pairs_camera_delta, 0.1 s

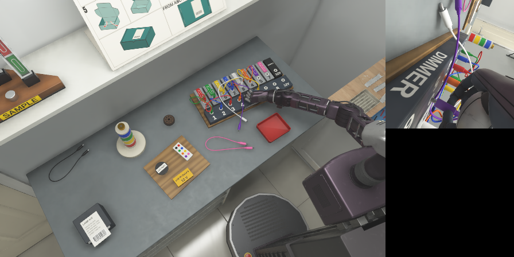R 269 -182 1391, -48 -55 68, -85 48 -21, 0, tips 14 30 90, 16 47 91, 6 38 53, -9 36 47, -19 35 42. Base. Camera 1261, -2 -42 -91

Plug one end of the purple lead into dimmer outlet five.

position x=+2 y=+3 z=+4 rotation rx=+0.0 ry=+0.1 rz=+0.0 grip=-1 thumb thumb_x=+5 thumb_y=+22 thumb_z=-13 index index_x=+6 index_y=-22 index_z=-22 middle middle_x=+0 middle_y=+0 middle_z=+0 ring ring_x=+0 ring_y=+0 ring_z=+0 little little_x=+1 little_y=-1 little_z=+1 | base forward=+0 left=+0 turn_left=+0.0
